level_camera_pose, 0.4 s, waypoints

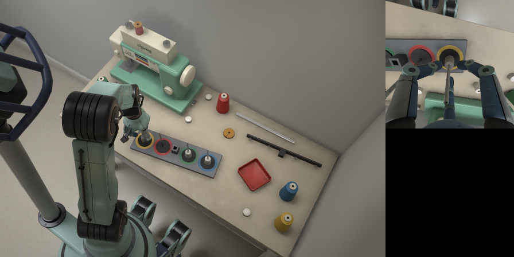R -227 1155 575, 3 100 -2, -63 4 78, 34, tips 0 -25 146, 22 13 146, -22 13 146. Base. Camera 1230, -3 89 46, 100 3 0
R443789394503600498437504578034t500500500i500500500m500500500 B500500500

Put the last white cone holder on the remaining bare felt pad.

R446769402502600498438503578036
